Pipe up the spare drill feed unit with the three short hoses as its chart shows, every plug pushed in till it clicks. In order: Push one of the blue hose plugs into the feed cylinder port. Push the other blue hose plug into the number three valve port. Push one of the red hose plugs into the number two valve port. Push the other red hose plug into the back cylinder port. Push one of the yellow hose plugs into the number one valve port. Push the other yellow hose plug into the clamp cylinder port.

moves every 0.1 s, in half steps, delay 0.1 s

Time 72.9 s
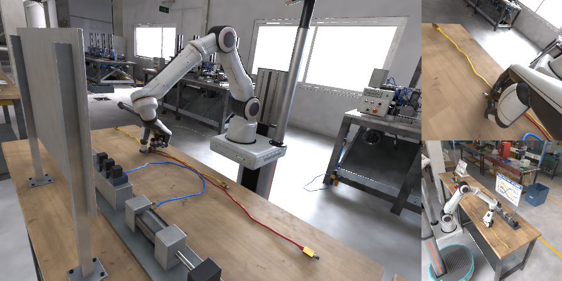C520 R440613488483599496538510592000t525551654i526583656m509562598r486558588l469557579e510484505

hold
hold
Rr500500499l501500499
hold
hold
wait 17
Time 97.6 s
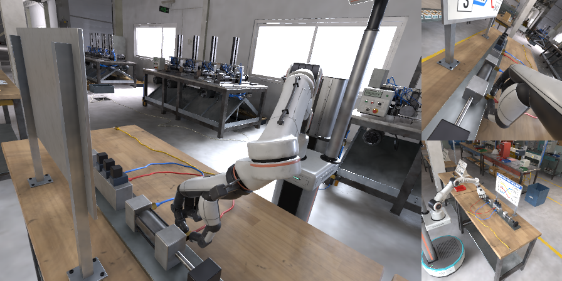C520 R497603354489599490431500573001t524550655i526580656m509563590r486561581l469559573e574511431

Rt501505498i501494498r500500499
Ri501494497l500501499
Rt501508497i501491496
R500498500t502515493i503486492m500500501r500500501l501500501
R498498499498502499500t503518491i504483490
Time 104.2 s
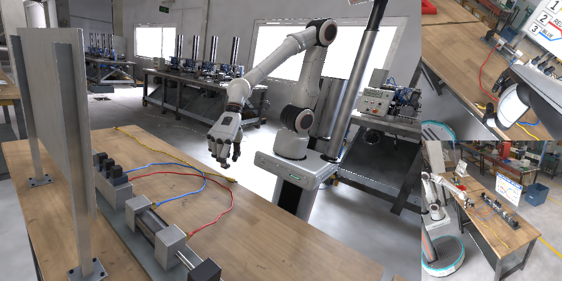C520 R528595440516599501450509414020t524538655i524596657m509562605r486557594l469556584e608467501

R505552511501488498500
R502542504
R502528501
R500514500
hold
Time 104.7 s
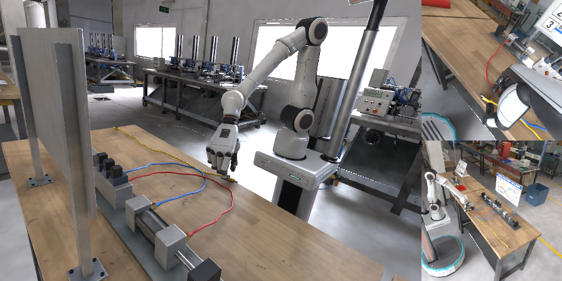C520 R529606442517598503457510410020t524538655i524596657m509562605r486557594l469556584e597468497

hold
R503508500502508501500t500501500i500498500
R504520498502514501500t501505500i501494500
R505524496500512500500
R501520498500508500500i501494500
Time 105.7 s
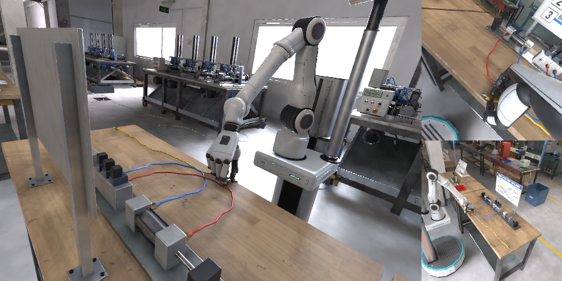C520 R529613441517598502449511415006t525545655i526582657m509562605r486557594l469556584e594468495

Rt500504500i500495500
Rt500501499i500499499
Rt501504497i501496497m500500497r500500497l501500498
Rt501508496i501493496m500500495r500500496l501501496
Rr500500496
Rt501509497i502492497m500500495r500500496l501501496
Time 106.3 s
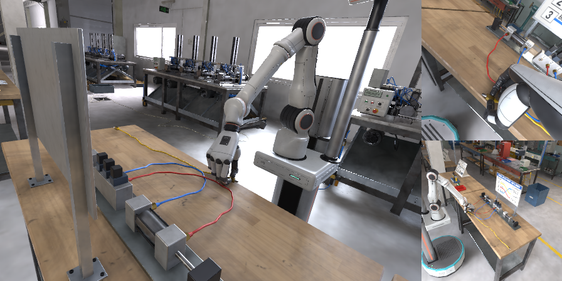C520 R529613441517598502449511414003t525547654i526580656m509562601r486557591l470556581e594468495

Rm500500496r500500496l501501497
Rm500500496r500500496l500501497
R500500500i501492496m500500496r500501496l500501497
Rm500500496r499501496l500501497
Rm500500496r499501496l500501497
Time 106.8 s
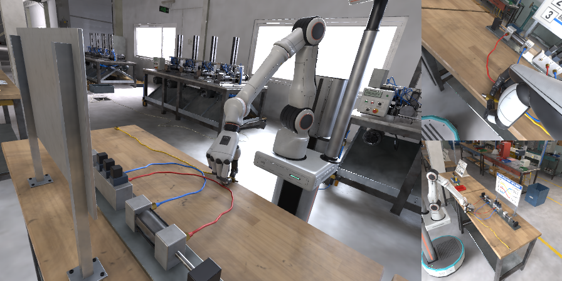C520 R529613441517598502449511414002t525547654i527579656m509562594r486558585l470558576e594468495

R500498500m500501496r500501496l500501497
R498488499
R494474498m500501498r500502498
R491460496499506502500
R488452496499514502500
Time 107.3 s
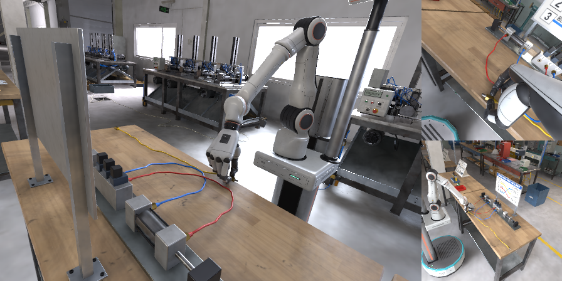C520 R528609440517599502449511415002t525548654i527579656m509564589r486559580l469559572e598468497

R486446495496524502500
R486442495495534504500
R486442495494536505500
R486442495495536506500
R482450494496534505500
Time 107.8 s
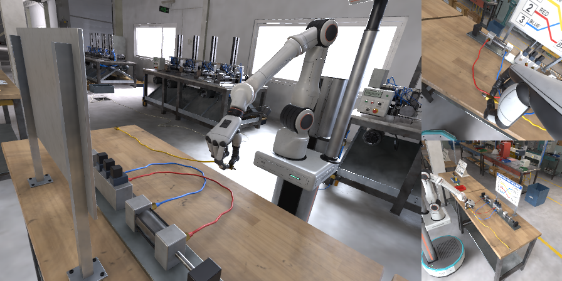C520 R524594439513599493427505432002t525548654i527579656m509564589r486560580l469559572e615468504

R479456492498532503500r499502499
R475462489499528504500
R473470490498526506500
R471480489498524506500
R469488488499524504500
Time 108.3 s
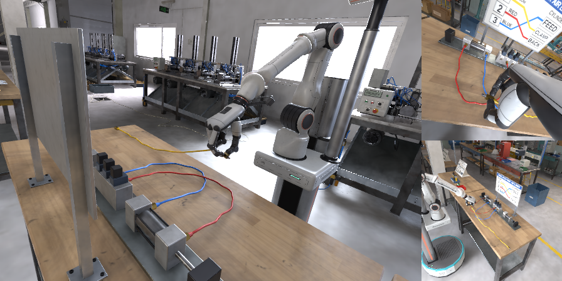C520 R518583436506599487411500454002t525548654i527579656m509564589r485561579l469559572e619469508

R468488486499522504500
R468492486499522504500
R469500488501522506500
R469502488500520507500
R468502489498520506500
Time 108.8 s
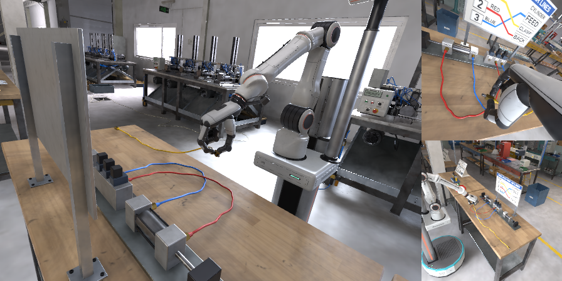C520 R509582432500599486404496474002t525548654i527579656m509564589r485561579l469559572e613468505

R467504488499524504500
R463506486500528507500
R460506483500528507500
R453506480501532508500
R443508476500540510500
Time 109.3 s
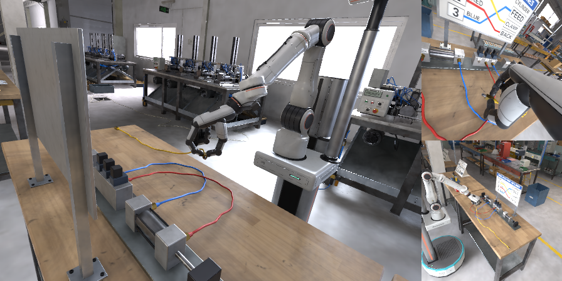C520 R499583427492599486400492497002t525548654i527579656m509564589r485561579l469559572e603467497

R438510470502542511500
R438512470502544511500
R438512470502544511500
R438512472505544511500
R440514471506544509500
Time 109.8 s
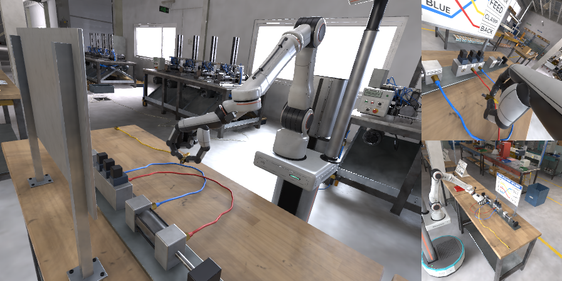C520 R481586420479598492408483536002t525548654i527579656m509564589r485561579l469559572e585473478

R438516470506544509500
R445522470504542508500
R450526471504540508500
R457536474505530506500
R467544478504518505500
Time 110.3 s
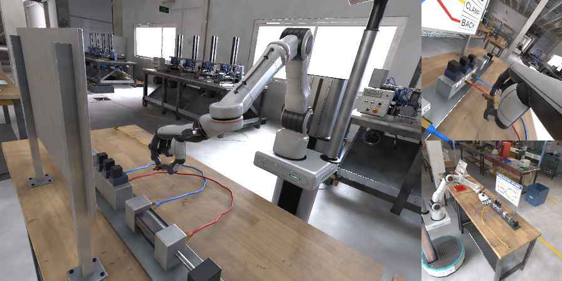C520 R465592412473596506430476567002t525548654i527579656m509564589r485561579l469559572e568489456

R474546481500508503500
R480538480
R481526481
R482512484
R489502492
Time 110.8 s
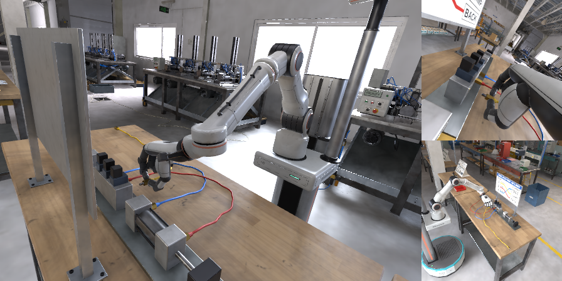C520 R459602407472596509434474571002t525548654i527579656m509564589r485561579l469559572e562498449

R497498498
hold
hold
R496496492498500503500
R492496484
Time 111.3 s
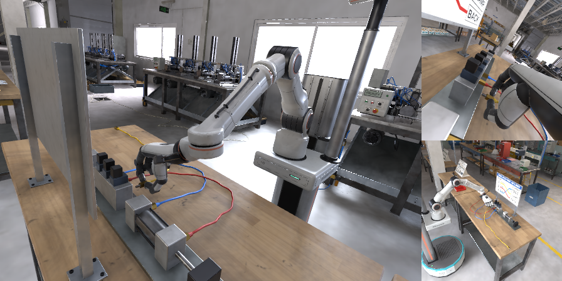C520 R457603405472595509434474571002t525548654i527579656m509564589r485561579l469559572e561499448

R489498482498500503500
R487498483498500503500
R488498489496500502500
R492498494
R494498495
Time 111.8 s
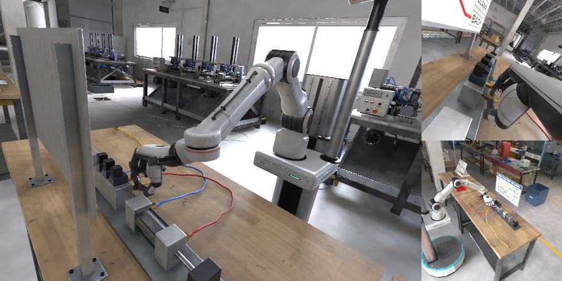C520 R454603401469595507435474571002t525548654i527579656m509564589r485561579l469559572e560503446

R495496494
R495498496
R495498496
hold
hold
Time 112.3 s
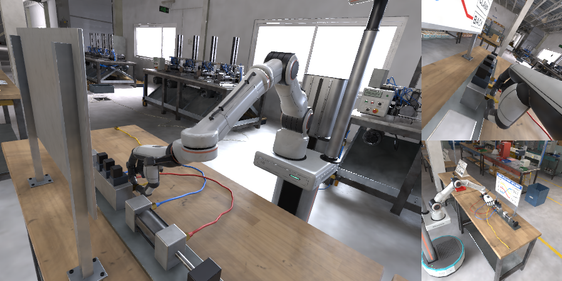C520 R453602399469595506435474571002t524548654i527579656m509564589r485561579l469559572e559504445

hold
R500498497500502500500t502514494i502487493m500500501r500499501l500500501
R496498495t504521490i504480488
R495498494499502502500
R495498494t504523489i505478487r500501499l501500499
R494498491500502500500m500500499
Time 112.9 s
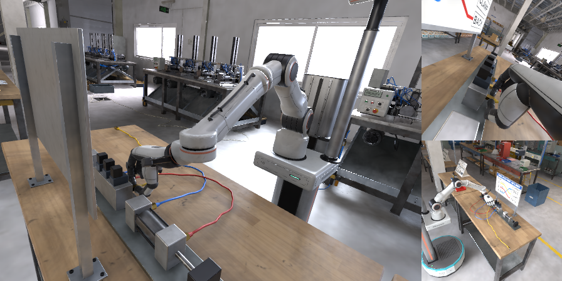C520 R452603398469595506436474573001t524549654i526579657m509564590r486560580l469559573e558506444

R493498490500502500500
R489498487
R489498487500502500500
R491498489
R491498489499500502500
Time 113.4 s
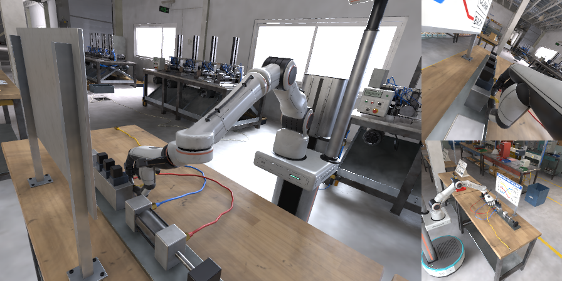C520 R451603397470595507438475574000t522550654i526580657m509564589r486561579l469559572e557508443

R491498489499500502500
hold
hold
hold
R498498499
R504496505
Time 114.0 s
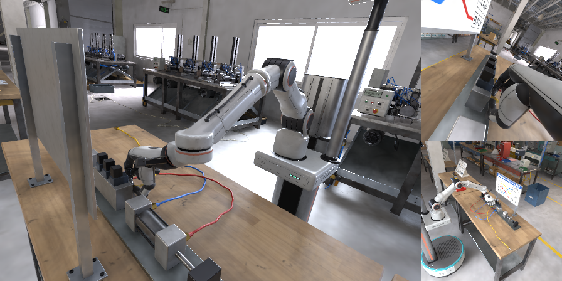C520 R450602397469595507439475575000t521551654i526580658m509564589r486561579l469559572e557509443

R505498506
hold
hold
R500498503t504517492i504483490
Rt501506498i501494497
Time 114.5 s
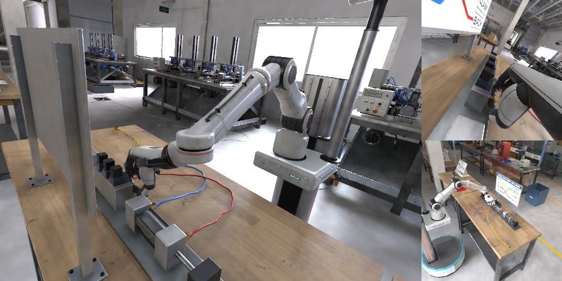C520 R451602397469595507438475574000t522550654i526579658m509564589r486561579l469559572e558508443

R500496500t499499500i498501500
R498494499t499499500i495502500
Rt500498500i498502500
R500496503t500497500i499502500
Rt501494499i499507499m500499503r500499502l500499502
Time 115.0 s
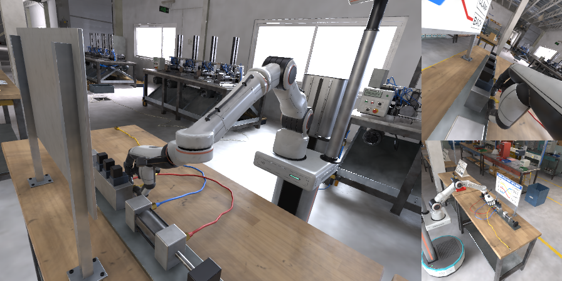C520 R451602397469595507438475574004t522548655i525582658m509564589r486561579l469559572e557508443

Rt501490500i499512499m500499508
Rt501490500i498512499m500497510r500497508l501497507
Rt501495500m499499510r500498506l501499504
Rt501499500i500503500m499500508l501498507
R502496501r500500503l501499506
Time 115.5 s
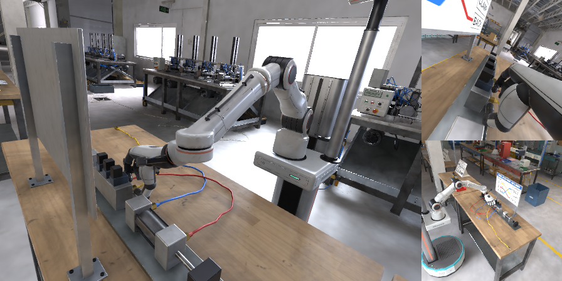C520 R451602397469595507438475574020t523538654i524595657m509561602r486558587l469557579e557508443

R502486501
R503472502m500500501r500500503
R509458509m500500501r500500503l500500501
R515452516r500500503
R524448525r500500503
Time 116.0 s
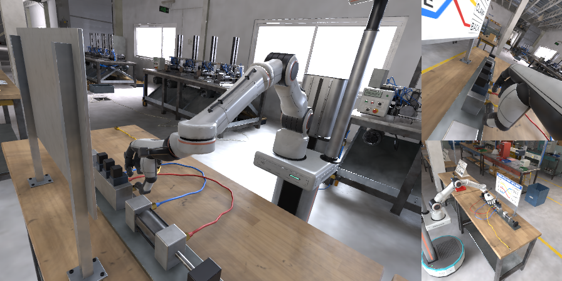C520 R452594399469595506438474574020t524538654i524596657m509562605r486558592l469556584e560503446

R531450532r500499502
R529460531
R522472524
R512486514
hold
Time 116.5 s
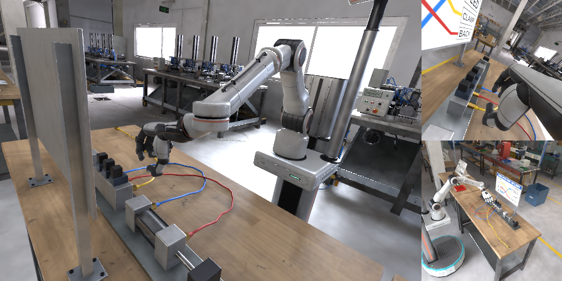C520 R458585405469595506438475574020t524538654i524596657m509562605r486557594l469556584e566493452

hold
hold
hold
B500494500
B500485500
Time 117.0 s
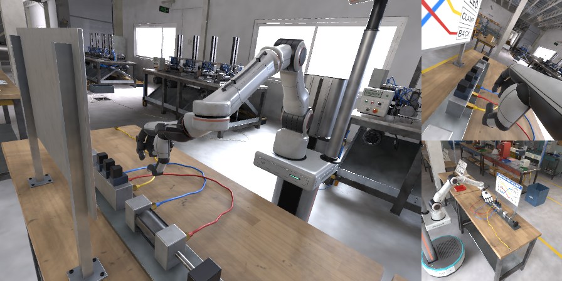C520 R458585405469595507438474574020t524538654i524596657m509562605r486557594l469556584e565493453

B500474500
B500463500
B500454500
B500447500
B500442500
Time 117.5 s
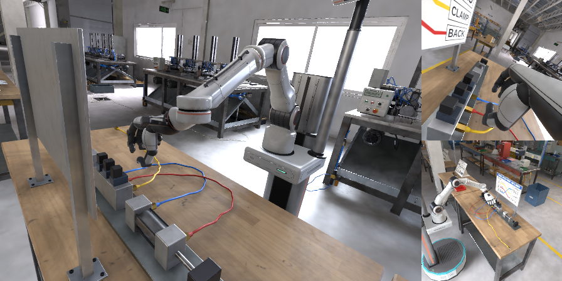C520 R443585420469595507438474574020t524538654i524596657m509562605r486557594l469556584e550493467

B500436501
B500434500
B500433500
B500434500
B500437500
